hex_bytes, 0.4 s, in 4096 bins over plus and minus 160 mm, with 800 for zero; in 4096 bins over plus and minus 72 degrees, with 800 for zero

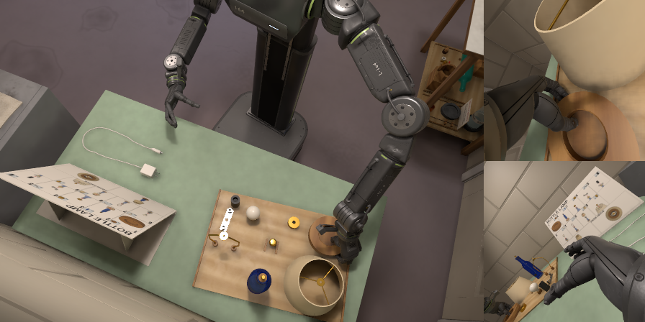R -163 984 580, 68 3 -73, -73 -1 -68, 81, tips 13 -9 104, 18 87 105, 3 88 105, -10 88 102, -24 86 87. L 321 1095 165, -9 98 19, -39 -21 90, 40, tips 13 -13 104, 20 -65 106, 5 -65 105, -8 -34 56, -18 -33 50. Base. Camera 1126, 2 92 39, 100 -2 0

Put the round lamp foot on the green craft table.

800800800800800800000800800800800800800800800800800800800800800800800800800800800800A9E8027C880180083B801806828801800800800800800800800800800
